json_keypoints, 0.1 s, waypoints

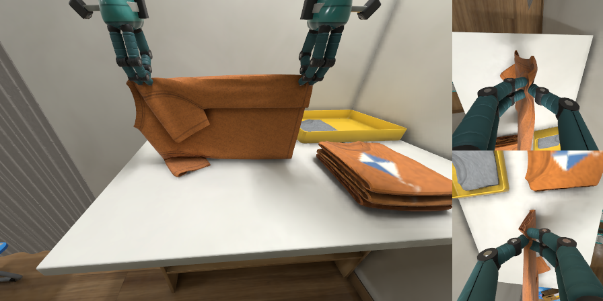R 583 -185 1031, 17 0 -98, -98 -1 -17, 0, tips 0 -6 143, 12 7 145, -12 7 145. L 583 186 1032, 18 -1 -98, 98 1 18, 0, tips 0 8 143, 12 -8 145, -12 -10 146. Base. Head 0 30. Camera 199 0 1059, 87 0 -50, 0 -100 0
{"right": {"points": [561.8, -186.0, 1148.9, 592.4, -185.4, 1032.5, 572.7, -185.6, 1029.0], "thumb": [0.0, -5.8, 142.7], "index": [11.5, 6.6, 144.7], "middle": [-11.5, 7.1, 144.5]}, "left": {"points": [560.9, 186.9, 1150.2, 592.7, 186.1, 1034.0, 572.7, 185.9, 1030.4], "thumb": [0.0, 8.3, 143.4], "index": [11.5, -8.4, 145.1], "middle": [-11.5, -9.7, 145.7]}, "base": [0.0, 0.0, 0.000], "head": [0.000, 0.524]}

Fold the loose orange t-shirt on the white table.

{"right": {"points": [589.0, -185.8, 1110.8, 615.6, -185.3, 993.4, 595.8, -185.5, 990.6], "thumb": [0.0, 11.5, 132.7], "index": [11.5, -8.1, 137.5], "middle": [-11.5, -7.1, 137.8]}, "left": {"points": [589.3, 186.9, 1112.6, 616.5, 186.1, 995.3, 596.7, 186.0, 992.5], "thumb": [0.0, -10.9, 132.8], "index": [11.5, 7.3, 138.0], "middle": [-11.5, 6.8, 138.2]}, "base": [-0.1, 0.1, 0.001], "head": [0.010, 0.533]}
